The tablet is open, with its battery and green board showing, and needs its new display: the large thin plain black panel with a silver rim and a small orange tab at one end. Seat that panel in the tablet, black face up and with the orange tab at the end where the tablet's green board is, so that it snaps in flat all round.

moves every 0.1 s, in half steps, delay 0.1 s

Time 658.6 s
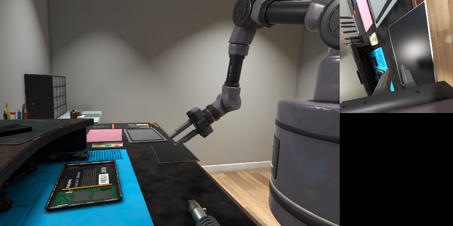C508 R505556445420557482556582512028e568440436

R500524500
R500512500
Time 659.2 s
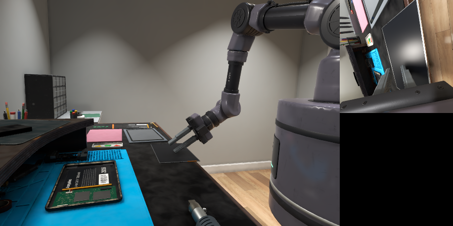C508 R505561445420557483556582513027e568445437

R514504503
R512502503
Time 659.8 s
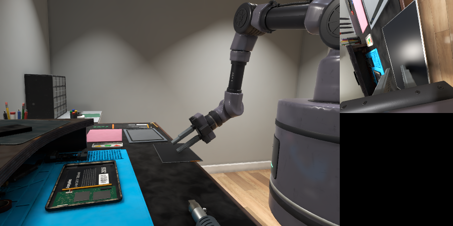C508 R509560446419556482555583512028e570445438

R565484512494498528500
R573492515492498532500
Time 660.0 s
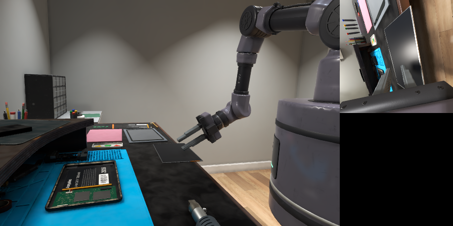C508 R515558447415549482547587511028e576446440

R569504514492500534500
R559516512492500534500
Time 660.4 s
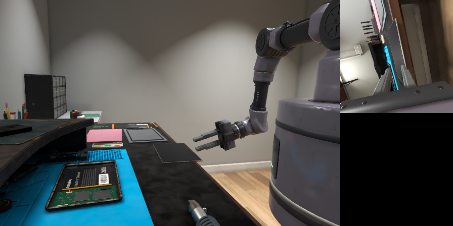C508 R529559450406525479525597505028e593462445

R508532500494500528500
R500524500497500518500
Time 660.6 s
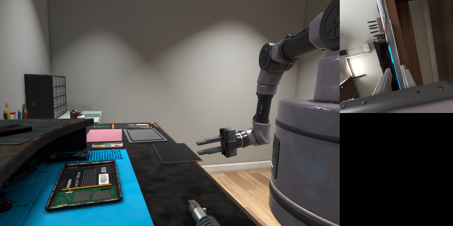C508 R531563451403513478513599503028e597474445

R498512500499502510500
hold
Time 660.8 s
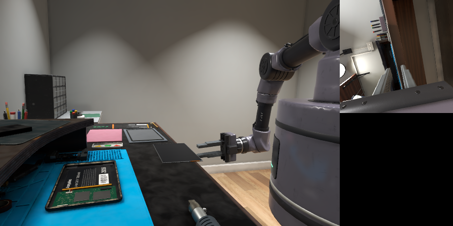C508 R531565451403508477507600502028e597482444

R500500500
hold
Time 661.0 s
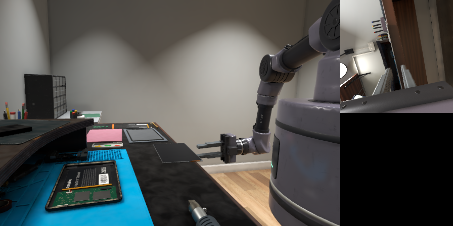C508 R530565451403507478506600502028e597484444

R498500500
R484502497498498506500
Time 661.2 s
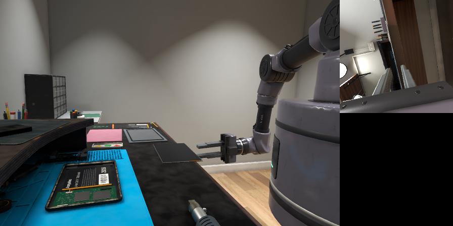C508 R530565451403507479507600502028e597484444

R468504496497498514500
R462504496497500510500
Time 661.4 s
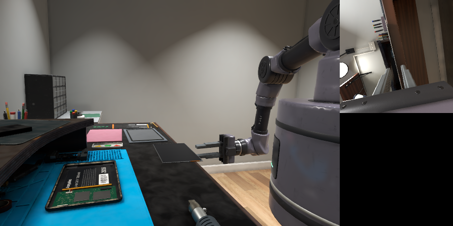C508 R528566450403503477503600501028e596485443

R466502494
R480500495
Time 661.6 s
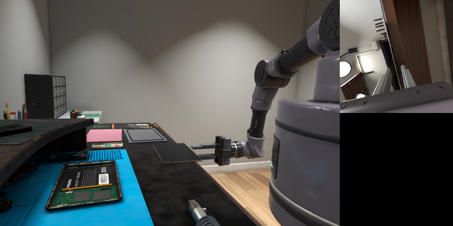C508 R524566450403501477501600500028e593489442

hold
hold
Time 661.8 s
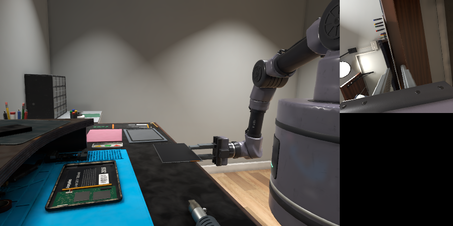C508 R522566449403501477501600500028e591489442

R502500500500500502472
hold
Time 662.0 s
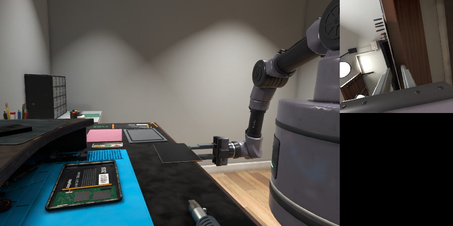C508 R522566449403500478500600500028e591489442

R500500500
hold
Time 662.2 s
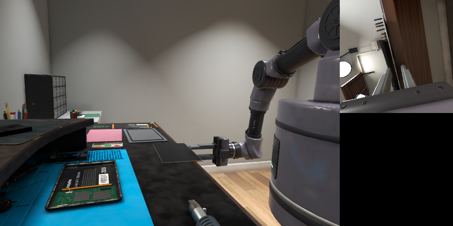C508 R523566449403500477500600500028e591490442

hold
hold
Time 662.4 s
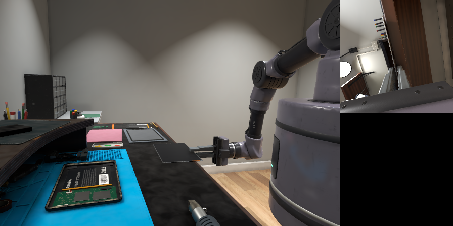C508 R522566449403500478500600500002e591490442

R500496500500500498500
R500478500502500494500
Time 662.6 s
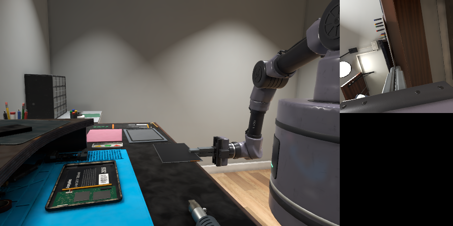C508 R522566449403500478500600500002e591490442

R498456500503500488500
R494438494503498482500
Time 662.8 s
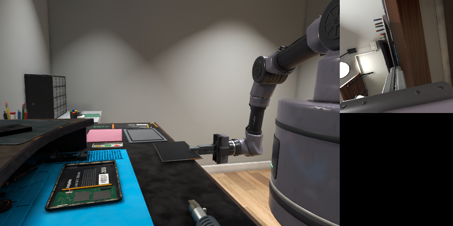C508 R522563449403504478503600501002e591486443

R487426487505496480500
R477422479505494478500
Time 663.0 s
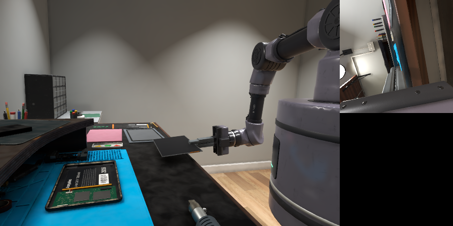C508 R522556448403512478511599503002e590474445

R472426470505494478500
R470436468505494480500
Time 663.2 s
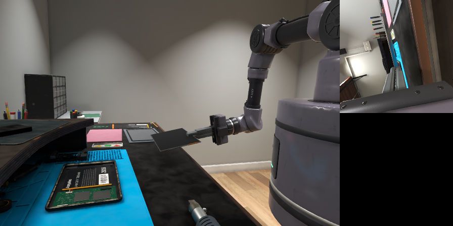C508 R519547446405521477520598505002e587459444

R474448472505492484500
R485470483502494492500
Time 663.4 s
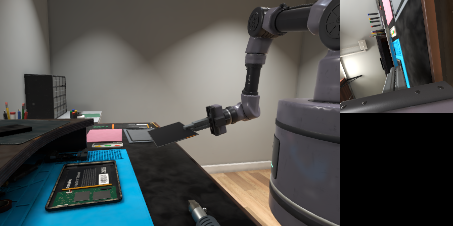C508 R516541442407529476528596508002e583446442

hold
R500498500
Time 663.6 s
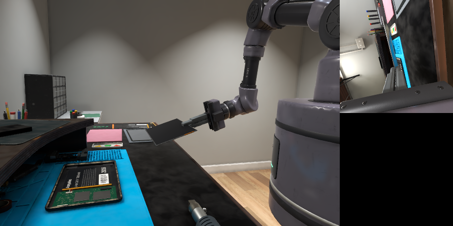C508 R515539441408531475530595509002e581440439

hold
R496498494
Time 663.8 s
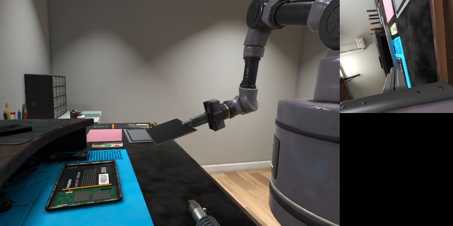C508 R515538441408531474530595509002e581440439

R480496471500500498500
R459494445502498494500
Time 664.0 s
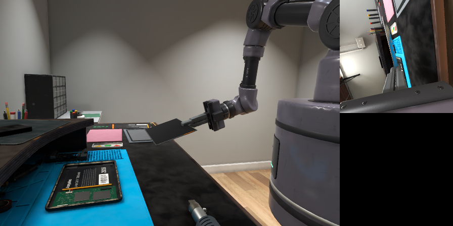C508 R514538440408531474530595509002e581440439

R444492426502498492500
R441490420500498494500
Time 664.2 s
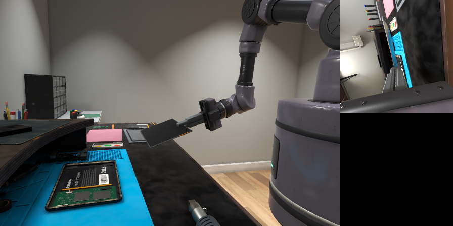C508 R508538433410534474533594510002e576437437

R441490418500498494500
R441490418502498492500
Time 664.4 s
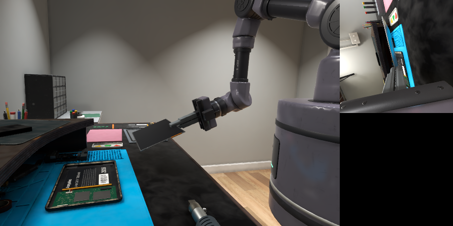C508 R502537423411537474535593510002e569433433

R439490416502498492500
R439490416502498492500
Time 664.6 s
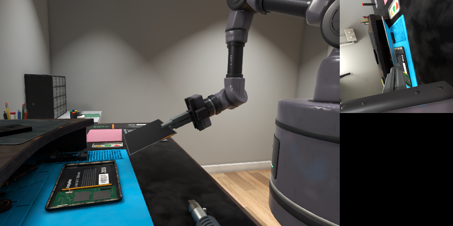C508 R495536414412540474539591512002e561430428

R441488416500498492500
R441490418500498494500
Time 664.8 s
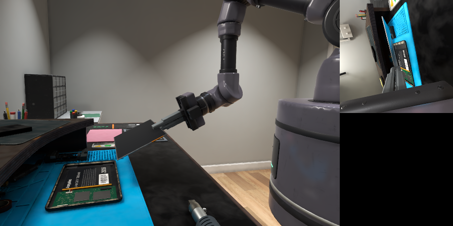C508 R489535405414544474542590513002e553426421

R441494420502498494500
R438500426502498494500
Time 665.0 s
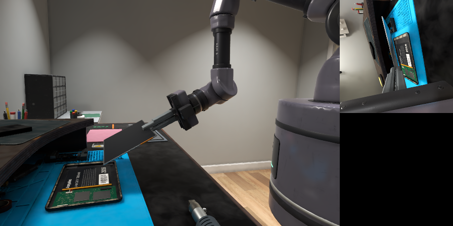C508 R482534396415546474544589514002e546423412

R442516438500498494500
R445530455500498494500
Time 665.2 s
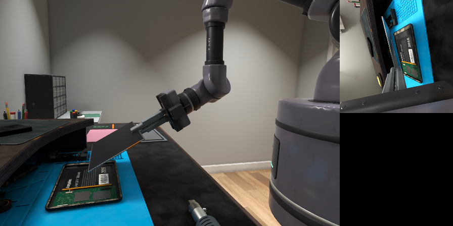C508 R476535388417549474547587515002e539422404

R454536469502500496500
R465534480502500498500
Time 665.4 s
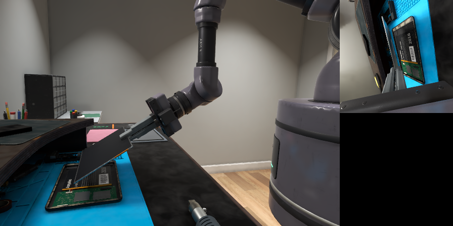C508 R470539384418551474549586515002e534424398

R481522491500500498500
hold
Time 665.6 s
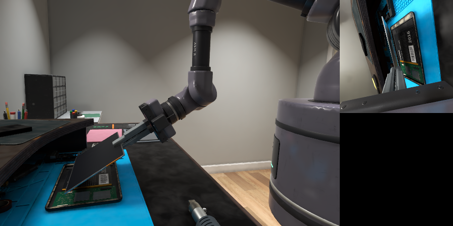C508 R467542381419552474550585516002e530427396

hold
hold
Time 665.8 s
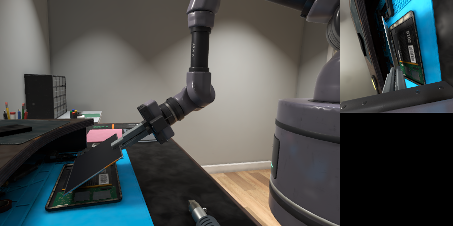C508 R467543381419552474550585515002e530428395

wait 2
R488510499504500502500
R476520499506500502500
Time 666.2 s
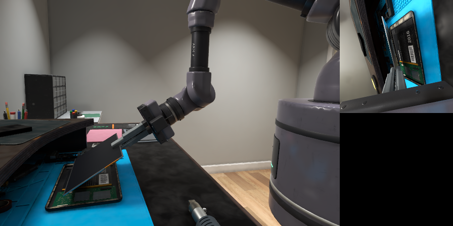C508 R467543382419552474550585515002e530428395

R476522495
R482518495504500500500
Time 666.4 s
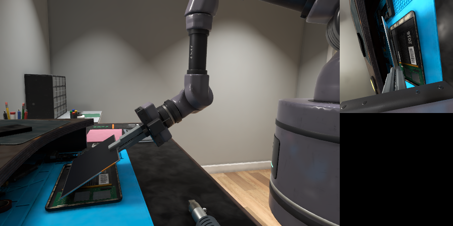C508 R464545381418552475549585517002e528430394

R488510495
R494504494
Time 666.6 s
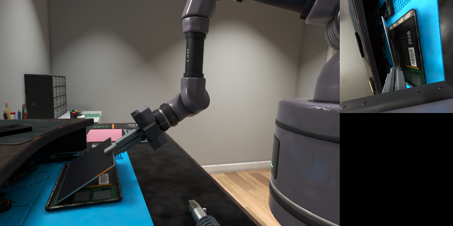C508 R462547381419553476549585519002e526432393

R497500492
R498500492
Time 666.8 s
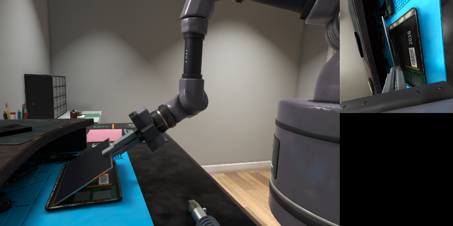C508 R461548380419553476549585519002e526432392

R496504496496500500500
R494506500494500500500
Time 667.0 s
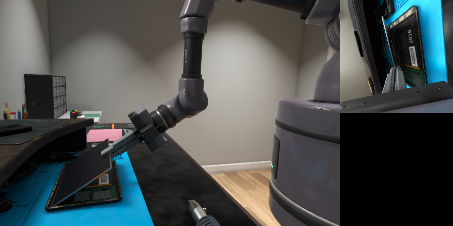C508 R461548379419553476549585519002e525432392

R492502502496500500500
R492500500498500500500
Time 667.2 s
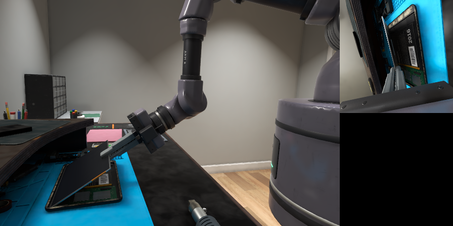C508 R460549379419553475550585517002e525434392

R494498500
hold
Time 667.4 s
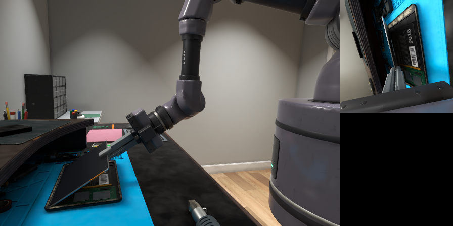C508 R459549379419553474550585516002e525434392

hold
hold
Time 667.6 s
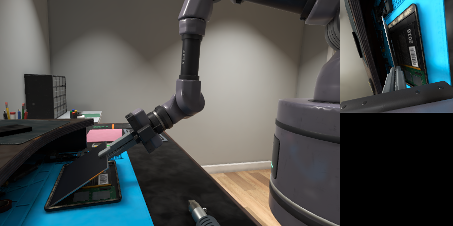C508 R459549379419553474550585516002e525433392

R498500500500500500527
hold
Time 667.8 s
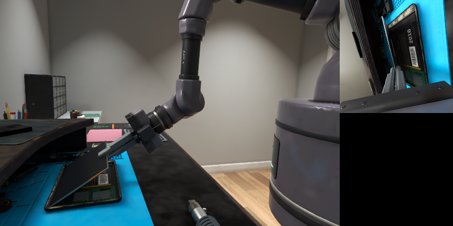C508 R459549379419553474550585516002e525433392

R500500500500500502500
hold
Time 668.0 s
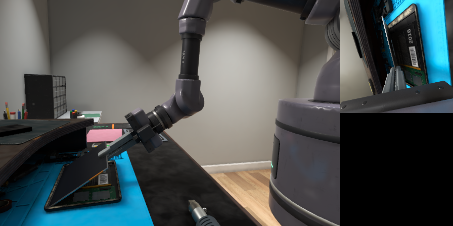C508 R459549379419553474551585516002e525433392

hold
hold
